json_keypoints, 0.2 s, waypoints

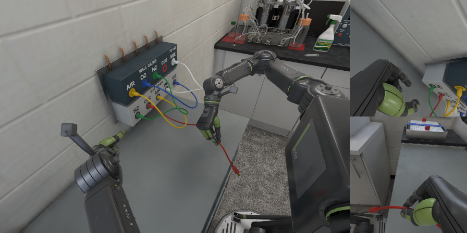R 333 -109 153, -48 24 -84, 45 90 0, 0, tips 15 40 125, 16 54 126, 6 45 63, -11 43 56, -22 42 51. L 623 83 284, 5 -96 -27, -77 -21 60, 17, tips 15 -24 124, 15 -69 125, 7 -43 74, -10 -40 66, -21 -39 59. Base. Camera 306 371 694, 28 -69 -66, -94 -35 -4
{"right": {"points": [390.3, -137.8, 254.0, 328.2, -118.1, 152.8, 337.1, -100.2, 152.8], "thumb": [14.9, 39.6, 125.1], "index": [16.1, 54.3, 126.3], "middle": [6.4, 45.0, 62.6], "ring": [-10.5, 42.6, 55.7], "little": [-22.0, 41.6, 50.9]}, "left": {"points": [616.1, 198.1, 315.9, 608.4, 78.8, 294.6, 636.8, 86.6, 272.6], "thumb": [15.3, -24.4, 124.2], "index": [15.1, -69.2, 125.1], "middle": [6.6, -43.1, 73.8], "ring": [-10.2, -40.3, 65.8], "little": [-21.5, -38.8, 59.3]}, "base": [0.0, 0.0, 0.000]}

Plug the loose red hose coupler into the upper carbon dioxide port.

{"right": {"points": [390.3, -135.3, 252.8, 327.5, -115.7, 151.8, 336.1, -97.7, 152.0], "thumb": [17.5, 63.3, 115.5], "index": [21.0, 30.3, 115.6], "middle": [6.4, 44.7, 63.1], "ring": [-10.8, 42.9, 55.3], "little": [-21.5, 41.5, 51.1]}, "left": {"points": [615.9, 198.0, 315.9, 608.2, 78.7, 294.8, 636.6, 86.4, 272.8], "thumb": [15.3, -24.2, 124.0], "index": [14.6, -69.4, 125.0], "middle": [6.6, -43.2, 73.7], "ring": [-10.3, -40.6, 65.3], "little": [-21.2, -38.8, 59.3]}, "base": [0.2, 0.0, 0.001]}
